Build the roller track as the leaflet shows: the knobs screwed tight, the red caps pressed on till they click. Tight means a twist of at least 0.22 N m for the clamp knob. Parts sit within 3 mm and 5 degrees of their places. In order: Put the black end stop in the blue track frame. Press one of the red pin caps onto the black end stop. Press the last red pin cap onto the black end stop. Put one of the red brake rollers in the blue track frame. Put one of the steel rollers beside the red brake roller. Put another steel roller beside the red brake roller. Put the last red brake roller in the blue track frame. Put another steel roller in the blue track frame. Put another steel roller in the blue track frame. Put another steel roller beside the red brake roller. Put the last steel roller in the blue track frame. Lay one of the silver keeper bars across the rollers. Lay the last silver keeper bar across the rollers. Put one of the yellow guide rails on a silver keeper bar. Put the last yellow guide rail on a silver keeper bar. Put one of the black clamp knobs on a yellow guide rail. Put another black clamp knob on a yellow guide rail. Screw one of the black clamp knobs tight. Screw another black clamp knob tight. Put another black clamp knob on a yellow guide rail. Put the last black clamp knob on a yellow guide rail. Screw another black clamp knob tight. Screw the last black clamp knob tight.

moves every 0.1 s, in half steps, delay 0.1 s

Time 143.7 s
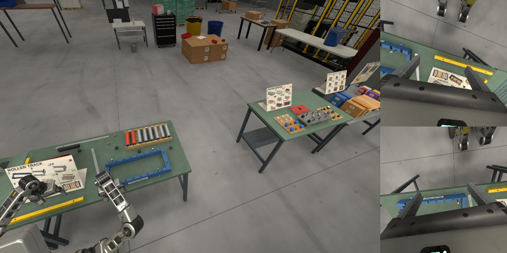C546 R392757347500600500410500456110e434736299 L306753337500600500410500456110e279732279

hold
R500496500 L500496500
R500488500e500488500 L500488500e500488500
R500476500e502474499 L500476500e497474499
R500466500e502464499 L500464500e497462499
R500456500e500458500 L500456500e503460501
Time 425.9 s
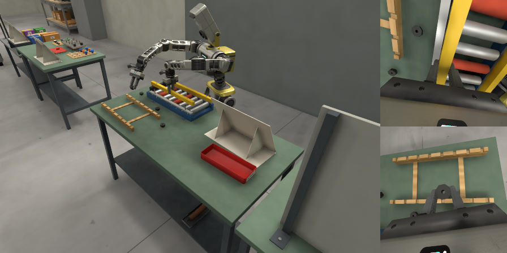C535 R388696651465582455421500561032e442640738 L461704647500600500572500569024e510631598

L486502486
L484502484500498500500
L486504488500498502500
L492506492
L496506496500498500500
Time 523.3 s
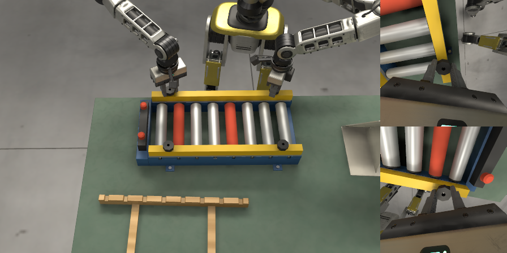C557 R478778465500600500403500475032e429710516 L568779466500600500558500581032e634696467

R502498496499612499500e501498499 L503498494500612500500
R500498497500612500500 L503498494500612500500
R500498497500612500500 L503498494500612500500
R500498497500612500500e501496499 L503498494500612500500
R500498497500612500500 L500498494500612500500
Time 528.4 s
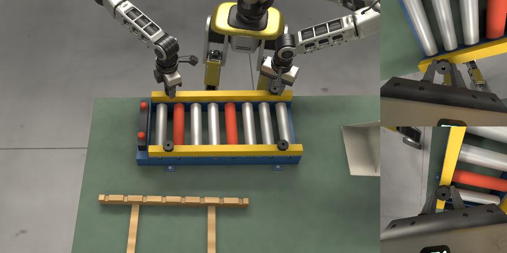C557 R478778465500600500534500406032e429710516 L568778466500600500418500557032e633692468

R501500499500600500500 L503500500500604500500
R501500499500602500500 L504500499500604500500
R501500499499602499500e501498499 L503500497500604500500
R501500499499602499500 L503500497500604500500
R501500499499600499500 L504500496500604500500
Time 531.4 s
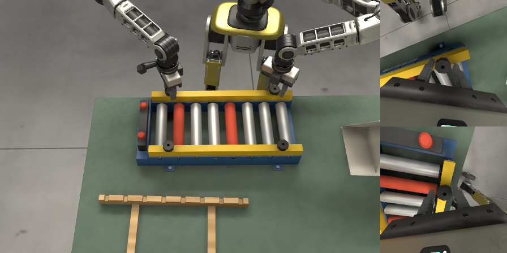C557 R478778464500600500459500591044e429710516 L568778465500600500584500446045e636698467

hold
hold
R499480501 L501482501
R498458504 L501464501
R494442517e492474524 L508450503e514470517
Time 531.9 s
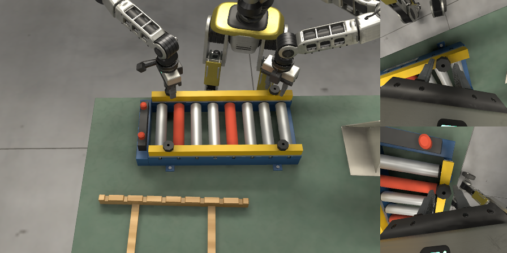C557 R478774465500600500460500592044e429708517 L568774466500600500584500446045e637697468

R488436534 L515440505
R480436555 L528436512
R474438571 L541436517
R472442581 L548440518
R472448581 L550444518
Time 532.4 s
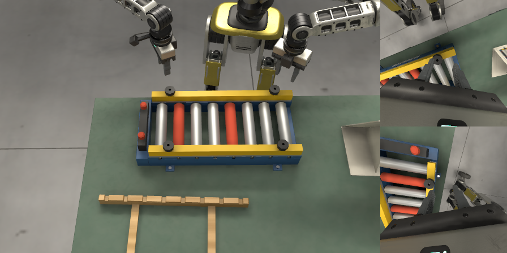C557 R472757481500600499460501592044e423705534 L577757469499600500584500446045e648691478

R474458569 L545454515
R480468552 L534466512
R489484529 L517482506
hold
L501500499
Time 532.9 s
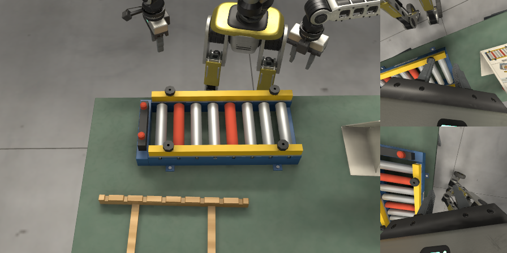C557 R468749493500600499460501592044e421708546 L584749472500600500584500446045e655691485

hold
L500500500
hold
R499500499
hold
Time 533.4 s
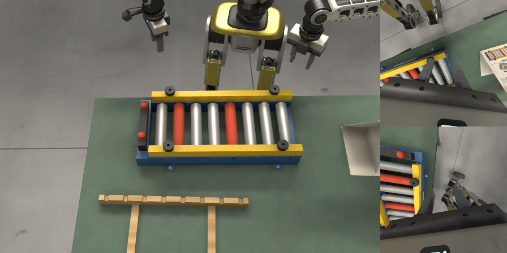C557 R468750493500600500460500592044e421708546 L584749472500600500584500446045e655691485

hold
hold
hold
hold
hold
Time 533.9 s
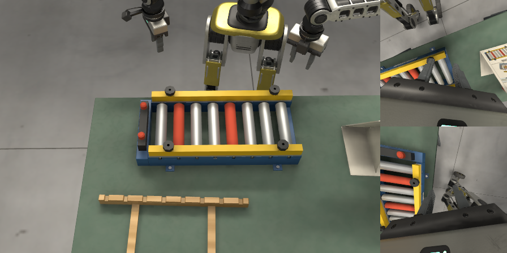C557 R468750493500600500460500592044e421708546 L584749472500600500584500446045e655691485

done
